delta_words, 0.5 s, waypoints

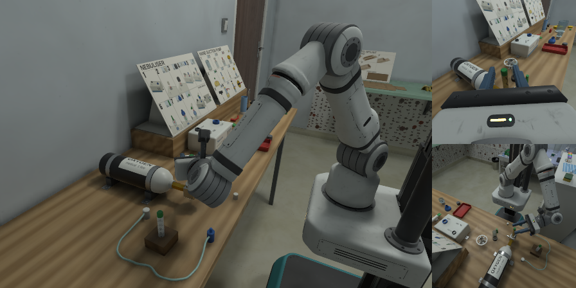R -53 362 635, -24 25 94, 97 0 24, 40. Camera 532, 2 45 89, 100 -4 0

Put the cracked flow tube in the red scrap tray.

R down 21 tipaway 0 close 10
